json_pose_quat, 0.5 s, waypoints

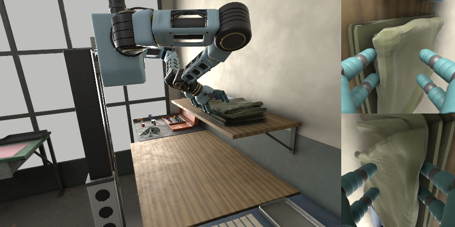R 448 -75 393, 79 0 -62, -62 0 -79, 50, tips 18 -33 131, 19 33 132, -19 33 131, -19 -34 131. L 452 77 394, 79 0 -61, 61 0 79, 51, tips 19 33 131, 19 -34 131, -19 -33 131, -19 33 131. Base. Camera 27 -797 589, 24 94 -25, 96 -27 -8
{"right": {"position": [0.448, -0.075, 0.393], "rotation": [0.310, -0.636, 0.635, -0.311], "gripper": 0.050, "thumb": [0.018, -0.033, 0.131], "index": [0.019, 0.033, 0.132], "middle": [-0.019, 0.033, 0.131], "ring": [-0.019, -0.034, 0.131]}, "left": {"position": [0.452, 0.077, 0.394], "rotation": [0.312, 0.636, 0.635, 0.309], "gripper": 0.051, "thumb": [0.019, 0.033, 0.131], "index": [0.019, -0.034, 0.131], "middle": [-0.019, -0.033, 0.131], "ring": [-0.019, 0.033, 0.131]}, "base": [0.000, 0.000, 0.000]}

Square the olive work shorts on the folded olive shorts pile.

{"right": {"position": [0.391, -0.076, 0.412], "rotation": [0.310, -0.636, 0.634, -0.311], "thumb": [0.018, -0.034, 0.131], "index": [0.019, 0.033, 0.131]}, "left": {"position": [0.390, 0.077, 0.411], "rotation": [0.310, 0.637, 0.635, 0.309], "gripper": 0.050, "thumb": [0.019, 0.034, 0.131], "ring": [-0.019, 0.034, 0.131]}}
